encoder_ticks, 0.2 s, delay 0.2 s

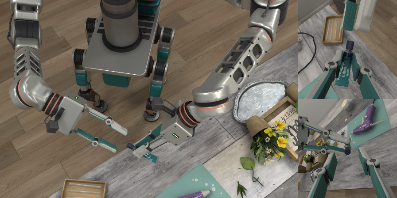R joints 72 -9 -28 58 -135 81 153, 737 170 180, 16 89 -43, 65 -42 -63, 46. L joints -66 134 73 76 149 -63 -65, 744 243 159, 26 -62 -74, -94 1 -34, 20. Torso joints 188. Camera 1121 341 1042, -52 -10 -85, -18 98 -1
2866,1946,1734,2704,516,2969,3793,46,1294,3568,2883,2908,3739,1335,1306,20,188

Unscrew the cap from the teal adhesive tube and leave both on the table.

2871,1924,1738,2665,521,2946,3780,28,1294,3567,2883,2907,3739,1335,1307,15,188
